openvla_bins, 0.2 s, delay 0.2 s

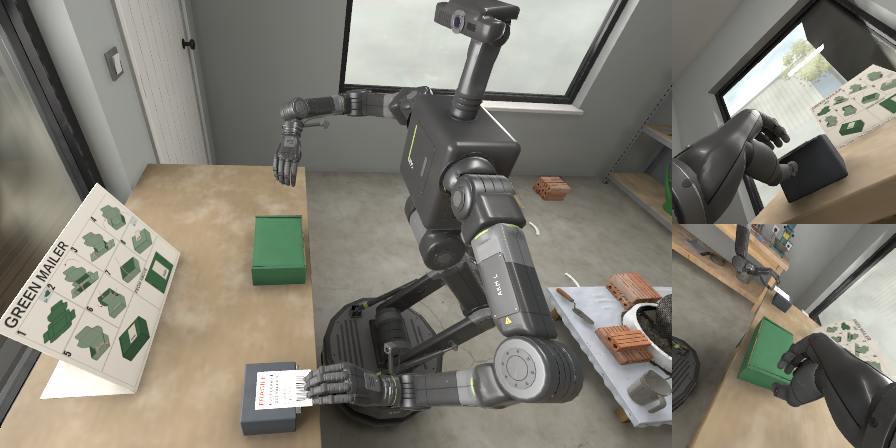R -140 -141 1128, -10 87 49, -3 49 -87, 21, tips 15 29 125, 21 65 126, 4 64 125, -12 65 122, -28 67 109. L -46 341 741, -95 27 12, 28 69 66, 32, tips 15 -23 125, 21 -70 126, 4 -70 126, -12 -71 121, -28 -72 109. Base. Camera 1624, 9 -75 -66

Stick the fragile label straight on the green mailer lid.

128 128 128 128 128 128 56 128 128 128 128 128 128 128 128 128 128 128 128 128 128 128 128 128 128 128 128 128 84 128 128 128 128 128 128 128 128 128 128 128 128 128 128 128 128 128 128
